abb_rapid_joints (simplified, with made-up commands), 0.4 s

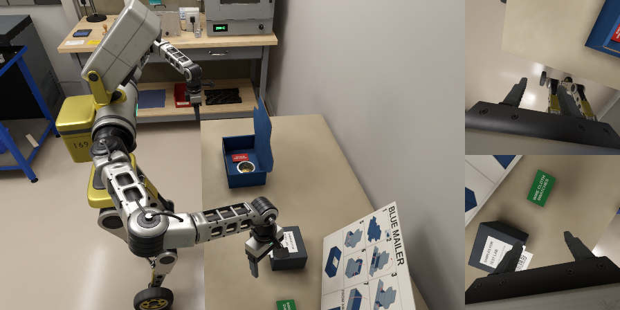R joints 97 72 -109 87 81 -77 74, 448 -492 117, 6 -18 -98, -85 -52 5, 83. L joints 115 71 -122 130 91 -78 57, 329 270 150, 0 0 -100, 0 -100 0, 60. Torso joints 444. Base. Camera 267 -887 945, 15 72 -68, 98 -20 0
T_ROB_R: MoveAbsJ [96.6,72.4,-109.1,86.6,81.5,-76.8,74.2], v10, fine, tool0;
T_ROB_R: g_MoveTo 83.3;
T_ROB_L: MoveAbsJ [114.6,70.5,-121.8,130.0,90.8,-78.2,57.0], v10, fine, tool0;
T_ROB_L: g_MoveTo 60.1;
Set_torso [444.2];
Set_base [0.0,0.0,0.0];

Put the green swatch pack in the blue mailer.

T_ROB_R: MoveAbsJ [90.1,62.0,-111.9,55.8,87.0,-68.6,76.3], v400, fine, tool0;
T_ROB_L: MoveAbsJ [114.7,70.5,-121.7,129.9,91.0,-78.4,56.9], v10, fine, tool0;
Set_torso [443.3];
